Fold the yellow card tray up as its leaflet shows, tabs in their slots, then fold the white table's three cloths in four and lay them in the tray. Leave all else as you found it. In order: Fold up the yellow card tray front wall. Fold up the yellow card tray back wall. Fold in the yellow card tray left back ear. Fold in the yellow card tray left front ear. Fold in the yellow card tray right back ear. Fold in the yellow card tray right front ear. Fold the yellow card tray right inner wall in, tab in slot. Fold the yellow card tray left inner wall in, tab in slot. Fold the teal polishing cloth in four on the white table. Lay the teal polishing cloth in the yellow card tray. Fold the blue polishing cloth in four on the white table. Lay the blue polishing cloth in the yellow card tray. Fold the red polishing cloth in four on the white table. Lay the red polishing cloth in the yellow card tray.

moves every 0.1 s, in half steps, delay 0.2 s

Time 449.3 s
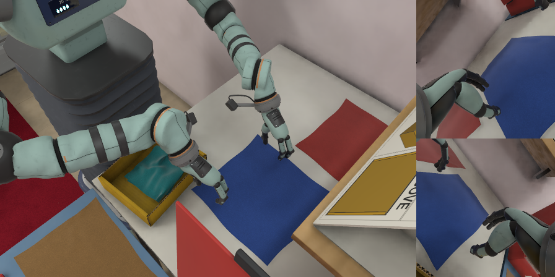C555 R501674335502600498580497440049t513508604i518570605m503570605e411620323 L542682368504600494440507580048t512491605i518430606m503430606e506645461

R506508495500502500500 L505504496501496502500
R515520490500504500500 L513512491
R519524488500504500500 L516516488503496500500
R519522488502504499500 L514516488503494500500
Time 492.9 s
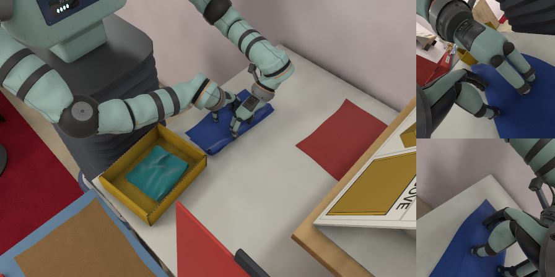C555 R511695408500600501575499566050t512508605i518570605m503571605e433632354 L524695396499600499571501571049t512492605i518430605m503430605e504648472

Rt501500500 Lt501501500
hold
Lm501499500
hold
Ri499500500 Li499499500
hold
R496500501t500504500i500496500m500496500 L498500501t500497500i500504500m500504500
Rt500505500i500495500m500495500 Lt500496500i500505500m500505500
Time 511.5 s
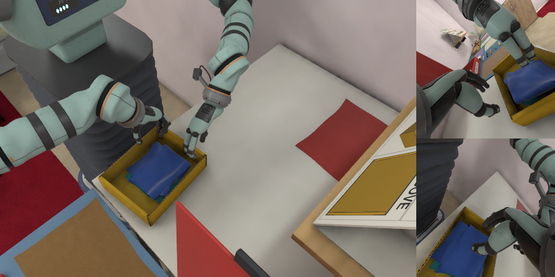C555 R464664366488599490577516562042t513512605i518567605m503567605e393609312 L495665360492598484545518587042t513488605i518433606m503433605e517632458

R500492482500530497500 L562500512499470498500t500502500
R503496482502532496500 L562506512499470498500
R501498480500534494500 L561508515499470498500
R501498480499532496500 L561508515499468498500e496512520
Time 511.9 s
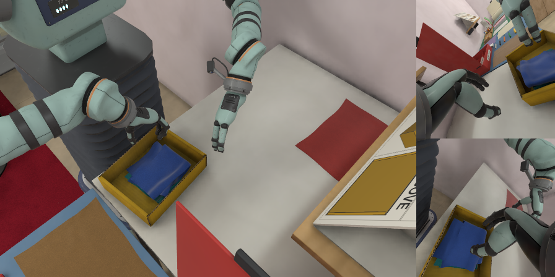C555 R463661362489599493588513545049t513509605i518571605m503570605e388607311 L509662362495598483525518595049t513491605i518430606m503429605e520630464

R503496479499532496500 L563506514499468498500
R503496479499534496500 L562506512499470498500
R501496480500534494500 L562506512499470498500
R501496480500532494500 L560508514499468498500
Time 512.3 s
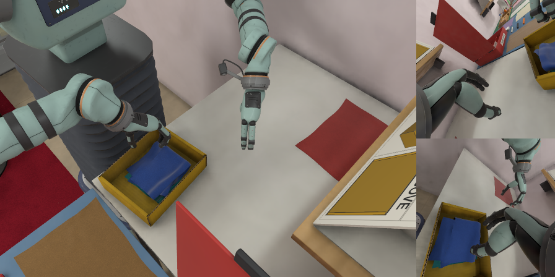C555 R464661358491599496597510521049t513508605i518571605m503570605e385608311 L524664366499598481502519598050t513492605i518430606m503429605e519632469

R501498480499532496500 L560506514499468498500
R503498482499532496500 L562506512499470498500
R504496480499532496500 L562508512497470500500
R503496479499532496500 L554518513499470498500
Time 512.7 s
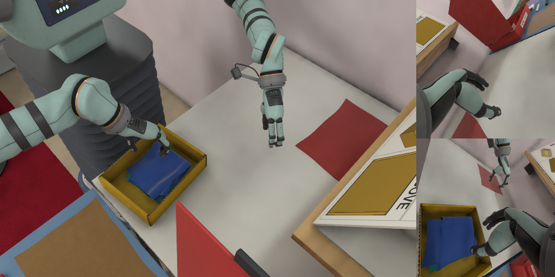C555 R465661353493600499600507496049t513508605i518571605m503570605e384610311 L539666368504598481479520596050t513492605i518430606m503429605e519633471

R501496480499534496500 L547526512499472498500
R501496480499534496500 L543530510497476497500
R501498480499532496500 L545530511499476496500
R503498482500532494500 L543530513497474497500
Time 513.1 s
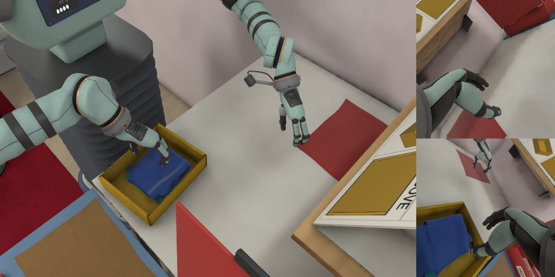C555 R467660349496600500595504471049t513508605i518571605m503570605e385612312 L552671371508598480459521589050t513492605i518430606m503429605e517635471

R503496482499530496500 L542532511497474497500
R499496490499520498500 L543532510499474498500
R497498497 L540528510500476497500
L525524507500486497500
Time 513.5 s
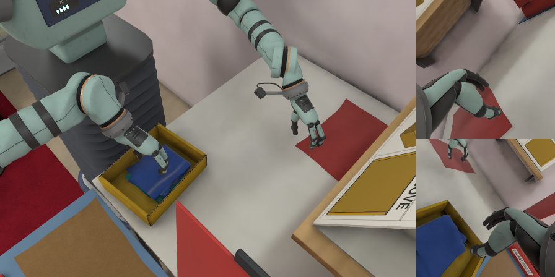C555 R468660345499600500586501448049t513508605i518571605m503570605e386614313 L563678374513597481443523579050t513492605i518430606m503429605e514638469

L511518506
L504516507
L501514507
L500508503
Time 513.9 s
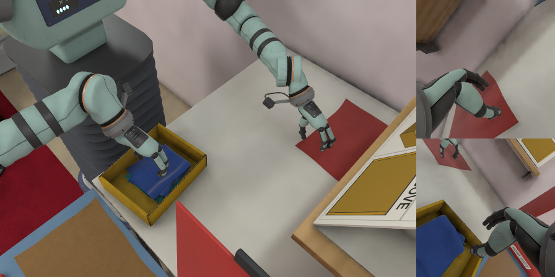C555 R468660344499600500584501445049t513508605i518571605m503570605e387614313 L570685376515597482435524572050t513492605i518430606m503429605e513640466

hold
hold
hold
L496496501
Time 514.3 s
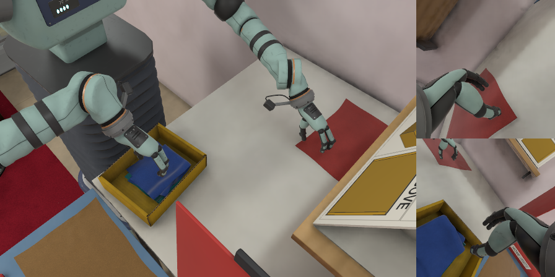C555 R468660344499600500584501446049t513508605i518571605m503570605e387614313 L570687376516597482435524572050t513492605i518430606m503429605e512640466

hold
L496502501
L497508500
L497510500
L496510498
L494512500
